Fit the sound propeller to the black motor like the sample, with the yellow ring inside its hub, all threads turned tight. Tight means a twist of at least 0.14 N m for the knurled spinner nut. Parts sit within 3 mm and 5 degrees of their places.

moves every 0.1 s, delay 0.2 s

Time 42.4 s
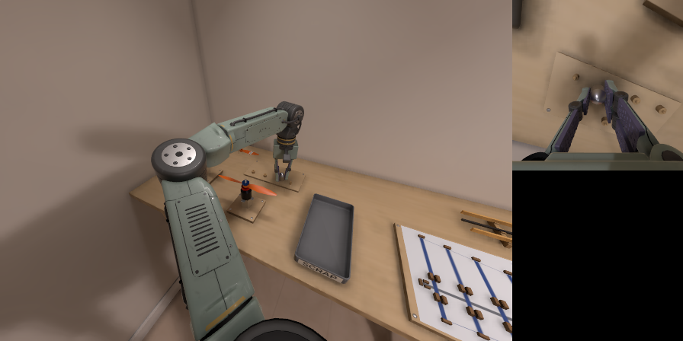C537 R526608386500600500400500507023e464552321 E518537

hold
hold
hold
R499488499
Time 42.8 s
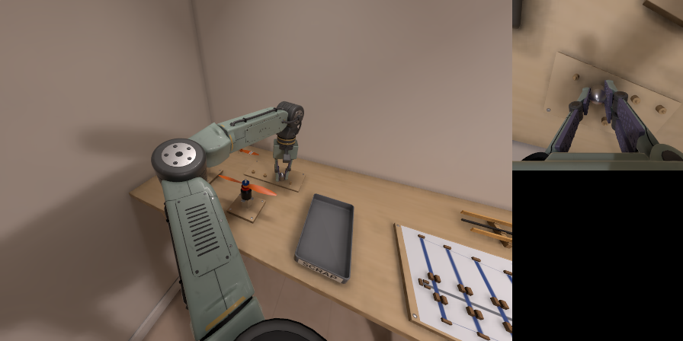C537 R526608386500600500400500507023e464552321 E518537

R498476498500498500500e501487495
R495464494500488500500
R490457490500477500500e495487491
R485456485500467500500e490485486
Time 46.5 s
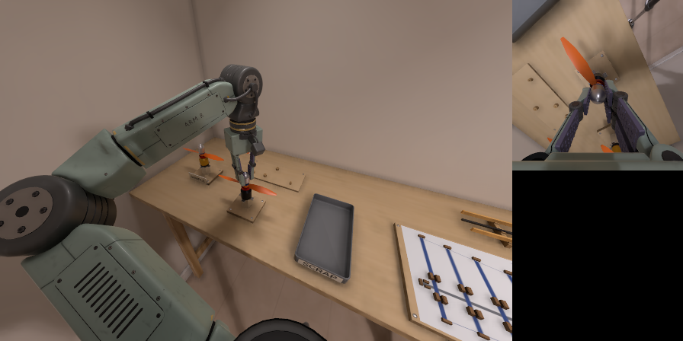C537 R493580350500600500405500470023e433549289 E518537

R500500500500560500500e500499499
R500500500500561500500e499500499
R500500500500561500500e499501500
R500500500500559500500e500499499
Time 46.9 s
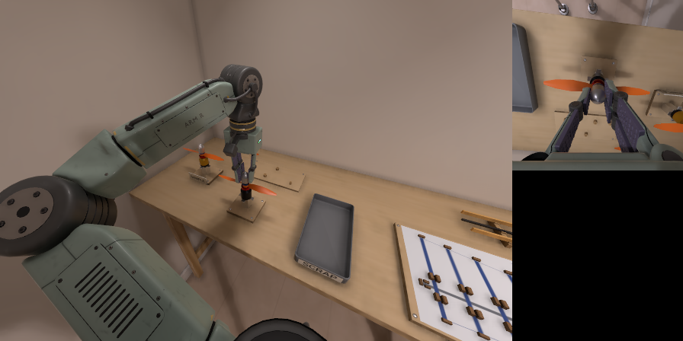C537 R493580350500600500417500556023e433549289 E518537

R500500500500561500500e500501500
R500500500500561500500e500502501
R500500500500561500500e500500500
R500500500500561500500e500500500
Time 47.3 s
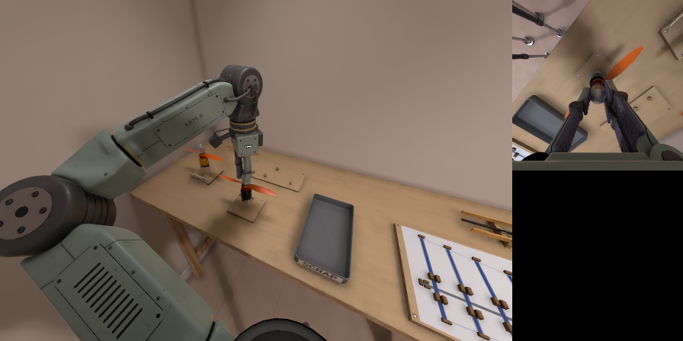C537 R493580350500600500490500600023e433549289 E518537

R500500500500561500500e500499500
R500500500500559500500e500500500
R500500500500560500500e500501501
R500500500500559500500e501498500
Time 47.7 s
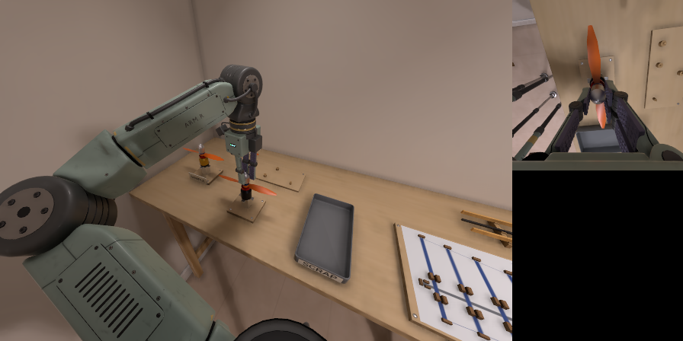C537 R493580350500600500572500569023e433549289 E518537

R500500500500560500500e500503502
R500500500500560500500e500502502
R500500500500555500500e500505504
R500500500500535500500
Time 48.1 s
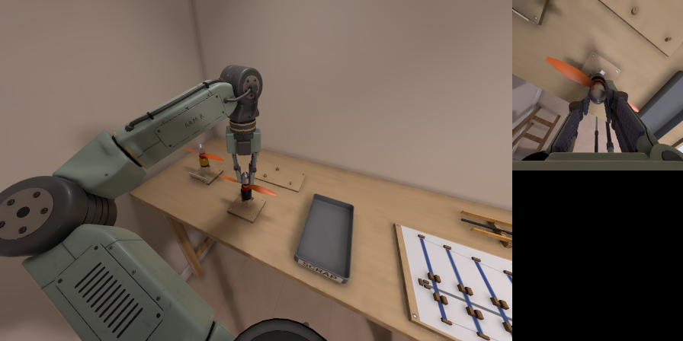C537 R493580350500600500599500488023e433550290 E518537

R500500500500513500500
hold
hold
R500500500500500500510
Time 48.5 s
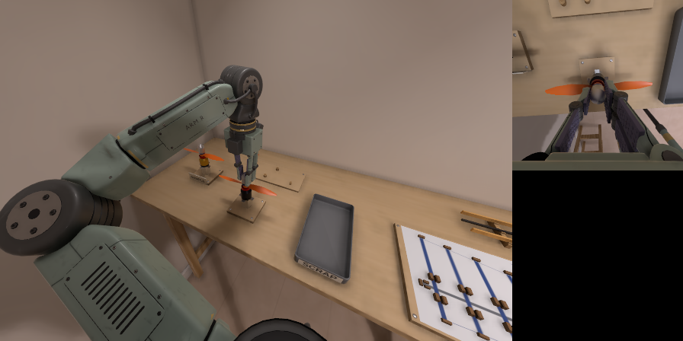C537 R493580350500600500585500448023e433552291 E518537

R500500500500500500509
hold
hold
R500500500500496500500
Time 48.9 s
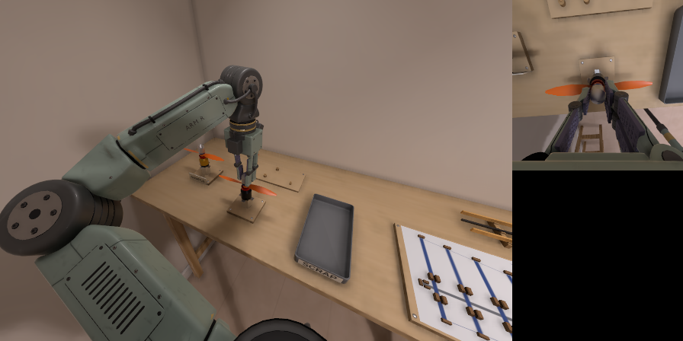C537 R493580350500600500585500447030e433552291 E518537

R500500500500475500500e501488493
R500499500500453500500e502478487
R500499500500443500500e504474485
R500500500500440500500e502486491
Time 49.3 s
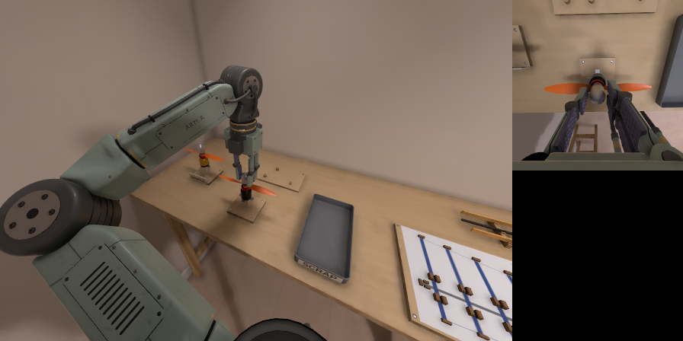C537 R493580350500600500595500470032e434547288 E518537

R500500500500440500500e500498498
R500500500500440500500e500500499
R500500500500441500500e499502500
R500500500501440500500e499504502
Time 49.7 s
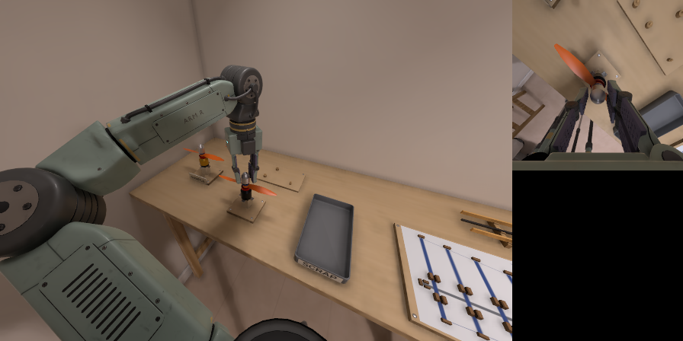C537 R493580350500600500583500555032e434543286 E518537

R500500500500439500500e500499500
R500500500500440500500e501499500
R500500500500440500500e500501501
R501500500500439500500e500500500
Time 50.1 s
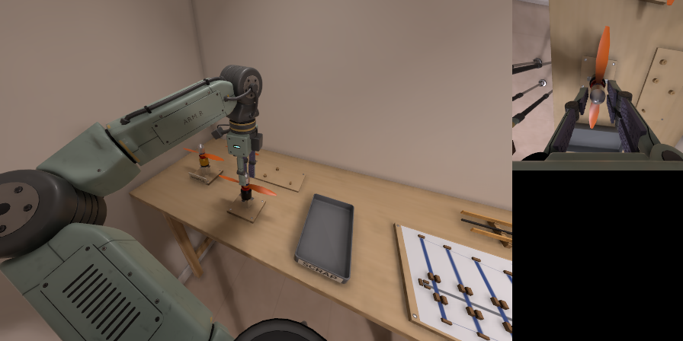C537 R492580350500600500510500600032e434544286 E518537

R500500500500440500500e500502502
R500500500500441500500e500499499
R500500500500440500500e501497499
R500500500500439500500e500501501
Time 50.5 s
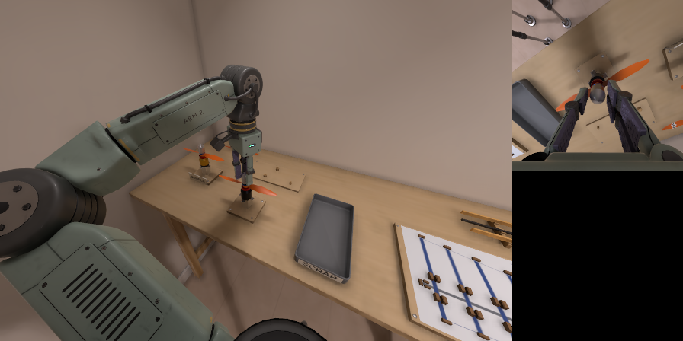C537 R493580350500600500429500570032e434544286 E518537

R500500500500441500500e500503502
R500500501500440500500e500499499
R500500500500439500500e500499500
R500500500500441500500e500500500
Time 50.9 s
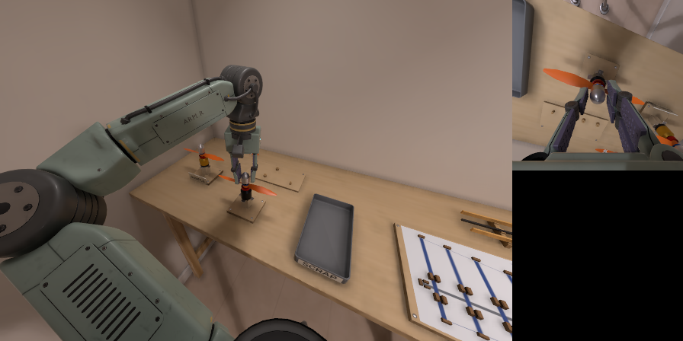C537 R493580350500600500401500488032e434543286 E518537

R500500500500439500500e500500500
R500500500500445500487e499505502
R500500500500465500500e498507504
hold
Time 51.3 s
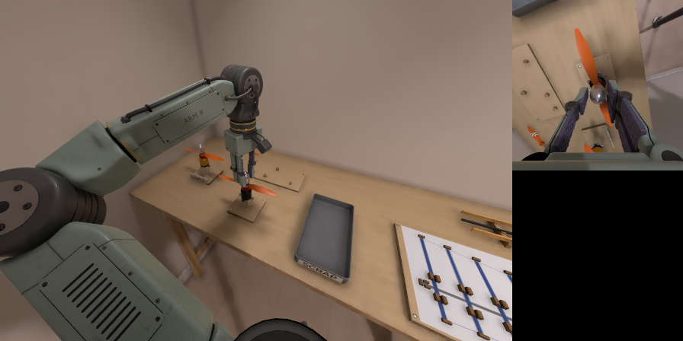C537 R493580350500600500447500415032e434544286 E518537

R500500500500498500500
hold
hold
R501500500500504500500
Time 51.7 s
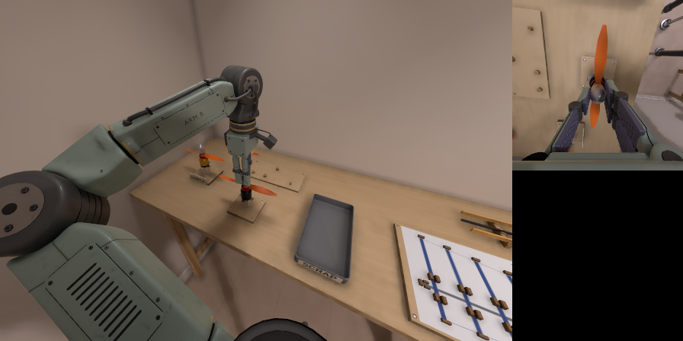C537 R492580350500600500465500406023e434545287 E518537

R501500500500525500500
R501500500500547499500e498512506
R500500500500558499500e499507503
R500500500500560500500e499502500
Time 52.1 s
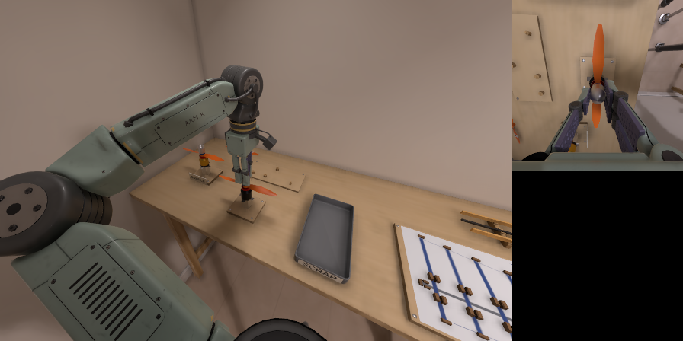C537 R493580350500600500443499418023e434548289 E518537

R500500500500561500500e500499499
R500500500500560500500e499501499
R500500499500559500500e499500499
R500500499500560499500e499500499
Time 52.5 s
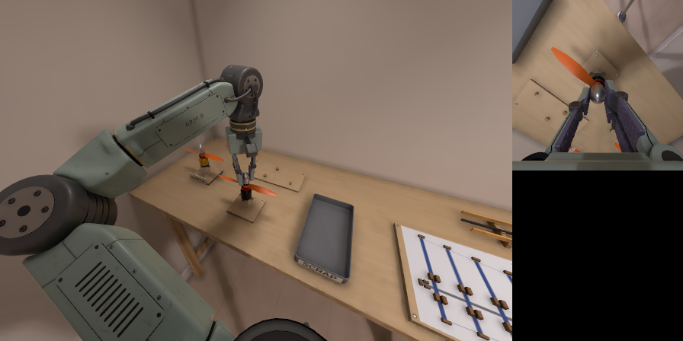C537 R493580350500600500400500493023e434548289 E518537

R500500499500559499500e500500499
R500500500500560500500e500500499
R500500500500560500500e499504502
R499500500500559500500e499501500
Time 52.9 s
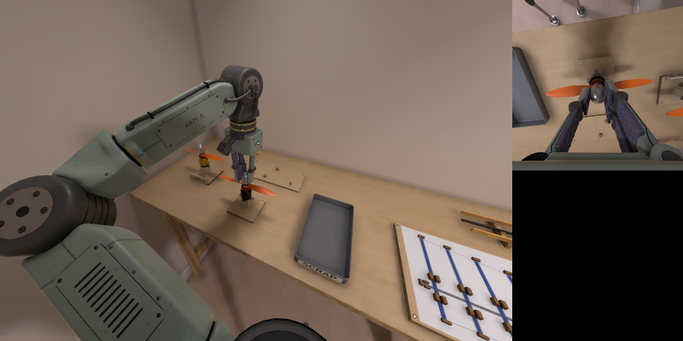C537 R493580350500600500431500573023e434548289 E518537

R499500500500560500500e500498499
R499500500500561500500e500500500
R499500500500560500500e500500500
R499500500500560500500e501500500
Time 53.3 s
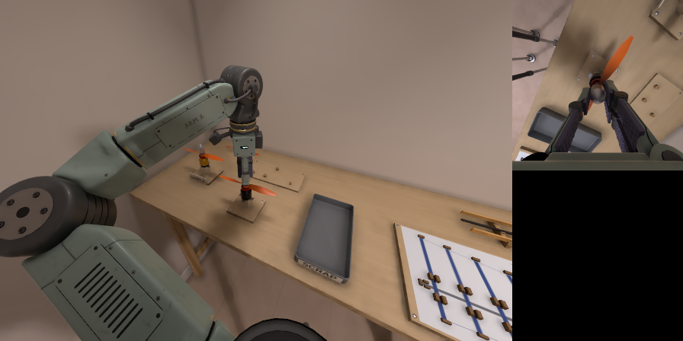C537 R493580350500600500513500599023e433549289 E518537

R499500500500559500500e501499500
R499500500500560500500e501498500
R499500501500561501500e500502502
R499500501500561501500e501500501
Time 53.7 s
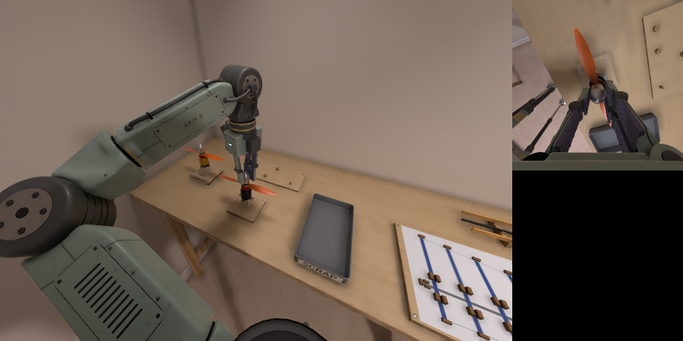C537 R493580350500600500585500552023e433549289 E518537

R500500501500559500500e500505504
R500500501500557500500e500513509
R500500501500536500500
hold
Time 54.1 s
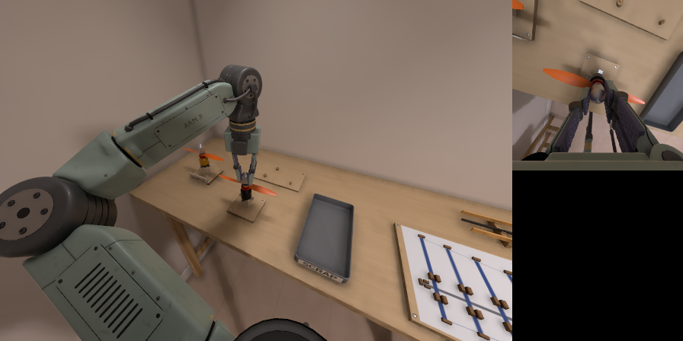C537 R493580350500600500594500466023e433552291 E518537

hold
hold
R500500501500500500510
R500500501500500501509
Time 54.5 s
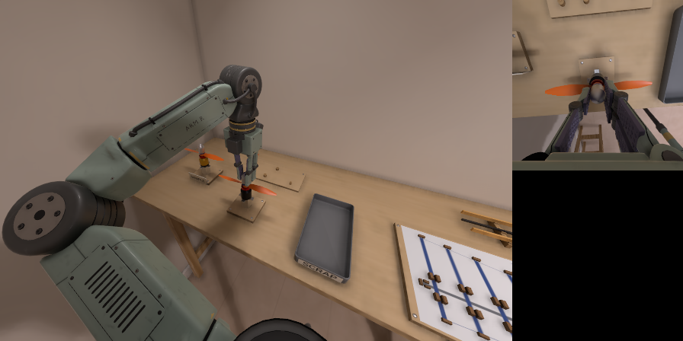C537 R493580350500600500585499448023e433553292 E518537

hold
hold
R500500499500486500500
R500500499500463500500e500485490
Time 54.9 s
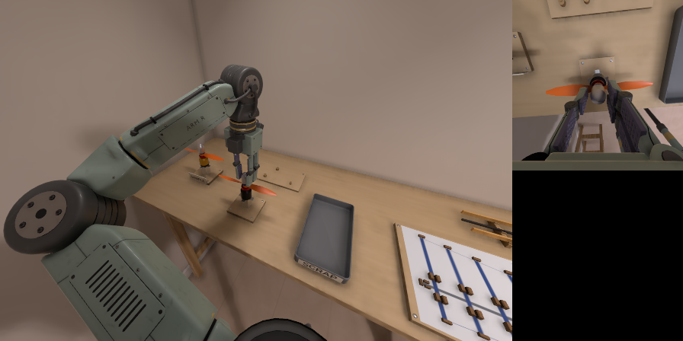C537 R492580351500600500585500447032e433553292 E518537

R500500500501447500500e501476485
R500500500501441500500e503474484
R500500500500440499500e502487491
R500500500500440499500e500497497
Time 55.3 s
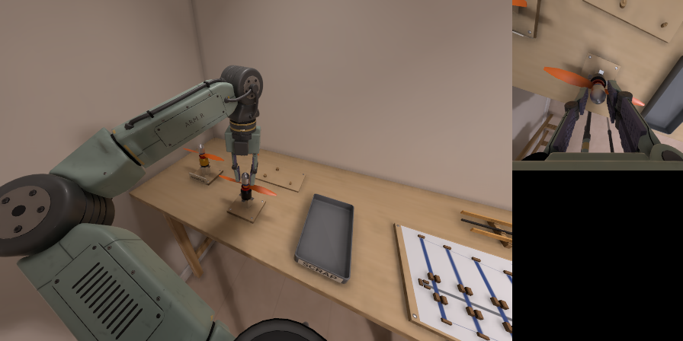C537 R493580350499600500599501513032e434545287 E518537

R500500500500441500500e500499500
R500500500500440500500e500499500
R500500500500440500500e501499500
R500500500500440500500e500500500
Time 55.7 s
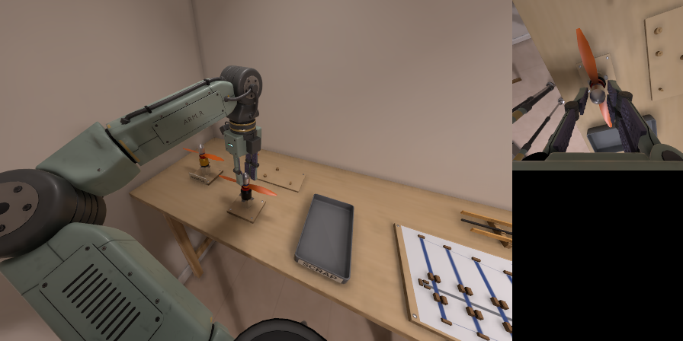C537 R493580350500600500552500586032e434544286 E518537

R500500500500440500500e500503502
R500500500500441500500e501498499
R500500500500440500500e501498500
R500499500500440500500e500502502
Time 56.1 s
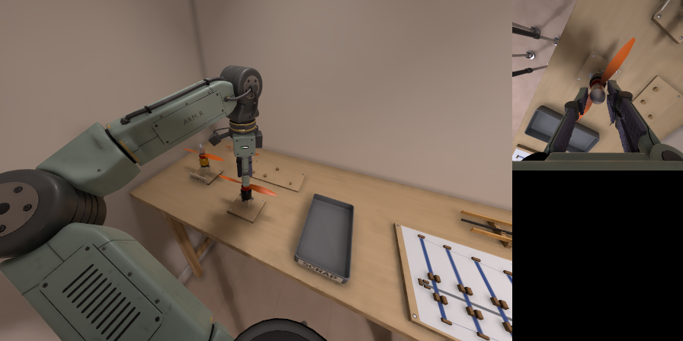C537 R493580350500600500466500594032e434543286 E518537

R500500500500441500500e500501501
R500500500500439500500e500500500
R500500500500440500500e500500500
R500500500500439500500e501498499
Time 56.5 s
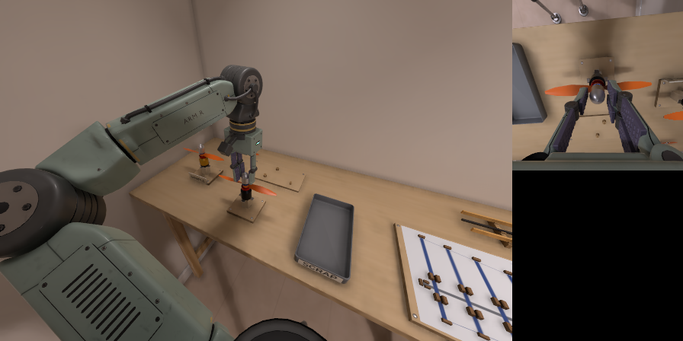C537 R493580350500600500406500533032e434543286 E518537

R500500500500441500500e500501501
R500500500500439500500e499504502
R500500500500440500500e500498499
R500500501500440500500e500498499
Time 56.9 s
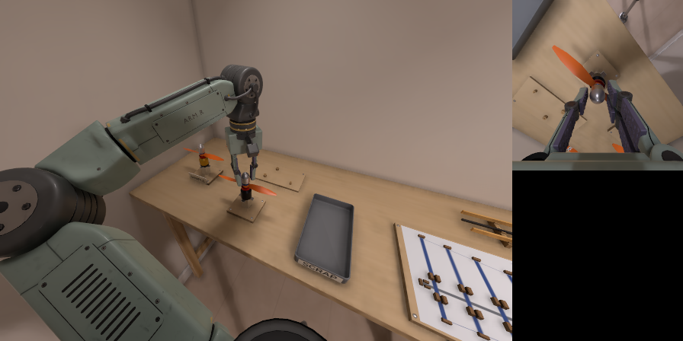C537 R493580350500600500415500447032e434544286 E518537

R500500500500453500486
R500501500500476500500
hold
hold
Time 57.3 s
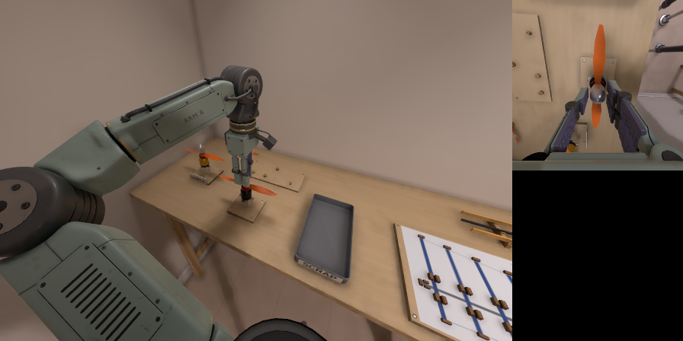C537 R493580350500600500465500406025e435542285 E518537

hold
hold
R500499500500514500500
R500499500500537500500
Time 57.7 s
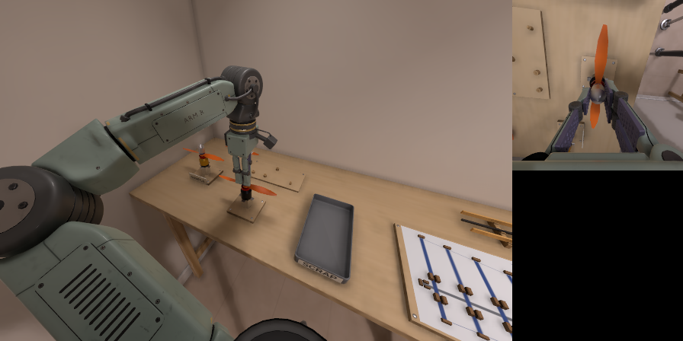C537 R493580350500600500465500406023e435542285 E518537

R500500500500553500500e496522512
R500500500500559500500e499511507
R500500500500560500500e500503502
R500500500500561500500e500501501
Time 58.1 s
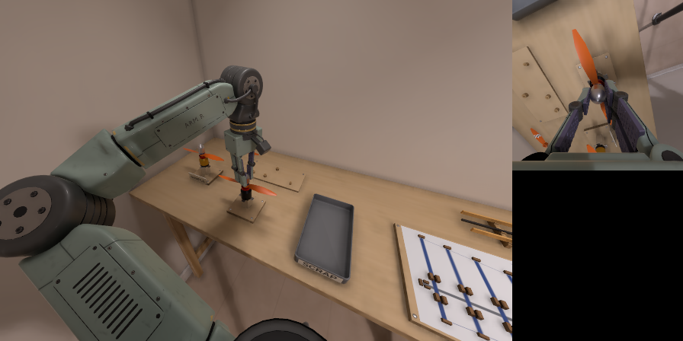C537 R493580350500600500414500450023e433549289 E518537

R500500499499560500500e501498500
R500500500500559500500e501499500
R500500500500560500500e500501500
R500500500500561500500e500497498
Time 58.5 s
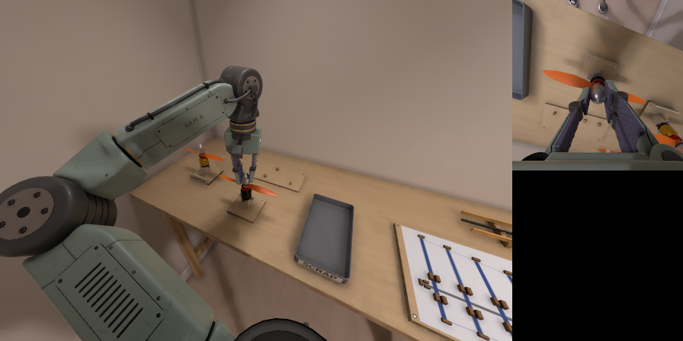C537 R493580350500600500406500535023e433549289 E518537

R499500500500561500500e500500500
R499500500500560500500e500501501
R499500500500560500500e500500500
R500500500501559500500e500501501
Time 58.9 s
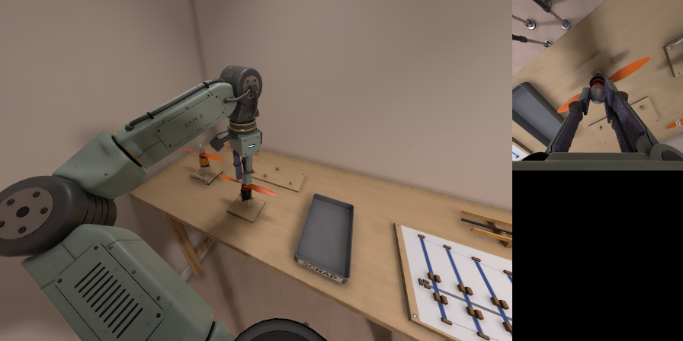C537 R493580350500600499470501595023e433549289 E518537

R500500500501561500500e500499499
R500500500501560500500e500499499
R499500501500559500500e500500500
R500500501500560500500e500497498
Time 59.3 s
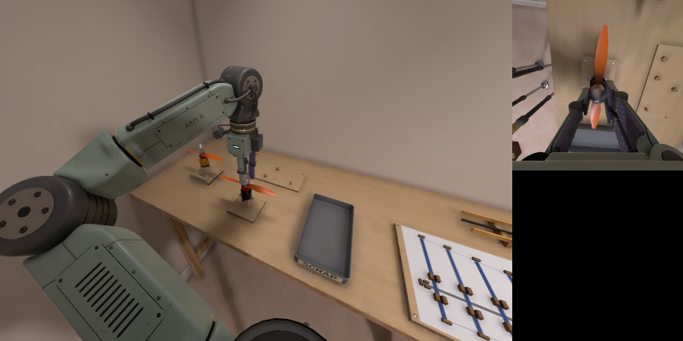C537 R493580350500600500555500584023e433549289 E518537

R500500500500560500500e499501500
R500500500500559499500e499503500
R500500500500560499500e499506502
R500500500500561500500e499504502
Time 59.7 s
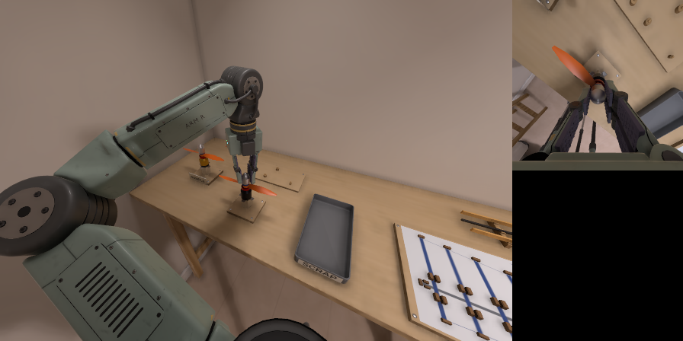C537 R493580350500600500599500511023e433549289 E518537

R500500500500548500500e499505503
R500500500500523499500
hold
hold
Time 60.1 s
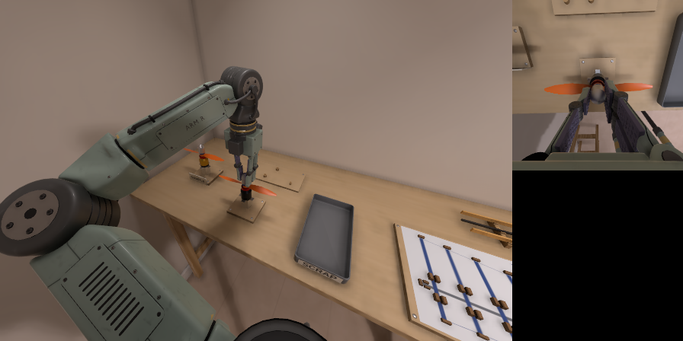C537 R493580350500600500585500448023e433551290 E518537

R500500500500500500510
R500500500500500500509
hold
hold
